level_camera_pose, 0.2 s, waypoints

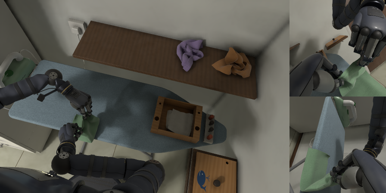R -239 860 268, 40 77 50, -74 -5 67, 0, tips 13 40 125, 26 46 124, 5 53 127, -10 43 56, -22 42 51. L -216 862 347, 28 90 -35, -82 41 39, 0, tips 14 -38 125, 26 -47 125, 5 -48 126, -11 -43 56, -22 -42 51. Base. Camera 1833, 6 88 47, 100 -7 0
R440715317540577550426495567000t500500500i500500500m500500500r500500500l500500500 L446715337528590465418541539000t500500500i500500500m500500500r500500500l500500500 B500500500

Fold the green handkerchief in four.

R437718317550577540428511568000t506528488i494490495m500483491 L442718338537585461421550535000t504470487i494511495m499514492l501501501
